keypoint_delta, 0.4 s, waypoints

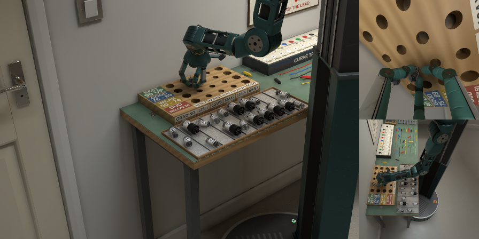R 16 802 1683, -16 97 18, -41 11 -91, 19, tips 0 -19 152, 13 8 150, -16 9 152. Base. Camera 859, -2 49 87, 100 4 0

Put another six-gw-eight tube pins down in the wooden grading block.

R500500500501500505497501497t500499500i500500501m499501500 B500500500
